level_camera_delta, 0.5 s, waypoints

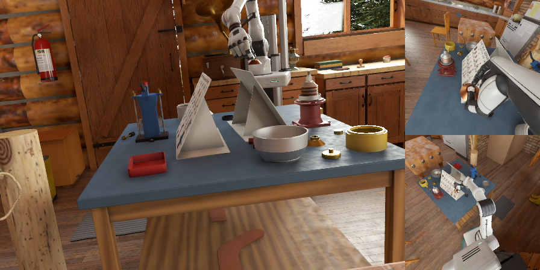R 249 84 1801, 38 92 -11, -27 0 -96, 11, tips 24 43 155, 25 88 157, 9 63 95, -14 59 84, -30 57 77. Base. Camera 1097, -3 23 97, 99 11 0

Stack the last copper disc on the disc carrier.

R500500500500500500489t501503499i501496498m500500500r500500500l501500500 B512658416
